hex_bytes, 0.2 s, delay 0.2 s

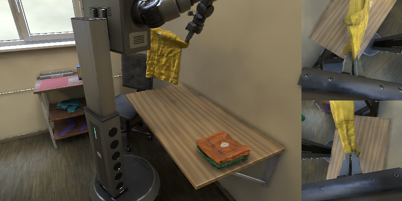R 227 210 1241, -35 87 35, 71 0 71, 4. L -20 170 1488, 24 94 -24, -71 0 -70, 3. Base. Camera 723, -1 45 89, 100 1 0

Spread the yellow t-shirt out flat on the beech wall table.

7FF7FA7FE800800800F318027FB7FD800800800FFF80080070E
